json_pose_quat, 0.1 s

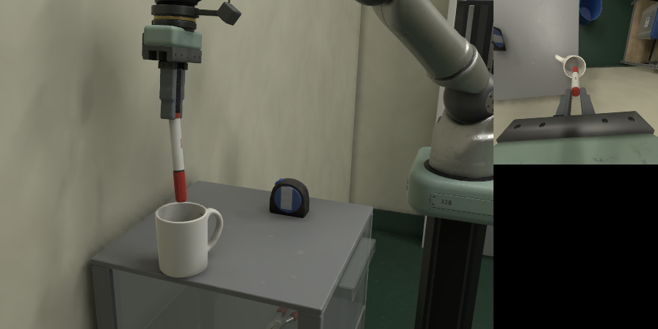R 585 -414 246, 19 1 -98, 98 9 19, 16. Camera 1324 9 456, -87 -36 -33, -38 93 0
{"arm": {"position": [0.585, -0.414, 0.246], "rotation": [0.064, 0.671, 0.735, 0.068], "gripper": 0.016}}

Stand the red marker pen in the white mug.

{"arm": {"position": [0.586, -0.413, 0.229], "rotation": [0.064, 0.671, 0.736, 0.068], "gripper": 0.012}}
